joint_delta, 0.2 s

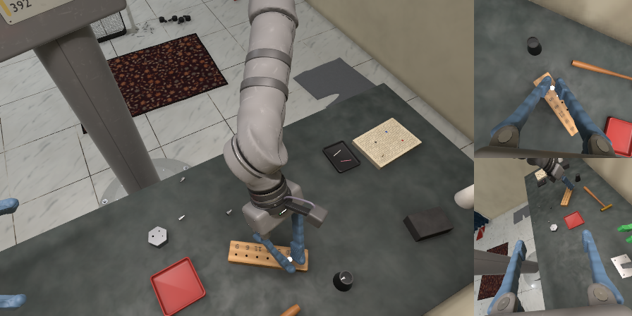R joints 37 62 -27 102 -95 90 -65, 515 -259 218, 14 77 -62, 92 -34 -21, 124. L joints 84 16 -108 64 -129 61 45, 745 93 36, 47 -3 -88, 0 -100 3, 9. Camera 848 -91 667, -46 33 -82, 63 78 -4

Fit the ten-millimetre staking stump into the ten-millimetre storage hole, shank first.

L501497498497500504497508
